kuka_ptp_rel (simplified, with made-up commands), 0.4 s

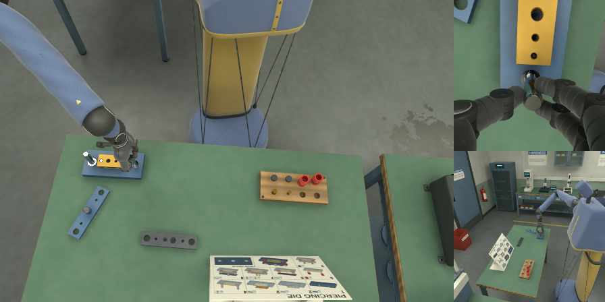R joints 93 78 -124 119 -63 -12 -42, 487 -530 109, -4 1 -100, -98 19 4, 9, tips 0 -16 176, 15 15 177, -15 16 178. Torso joints 932. Base. Camera 1015 -320 1323, -39 13 -91, 15 99 7

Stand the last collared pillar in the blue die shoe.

PTP_REL {A1 -0.47, A2 -0.22, A3 -0.09, A4 -0.23, A5 0.52, A6 -0.21, A7 -0.10}
GRIP(0.0)
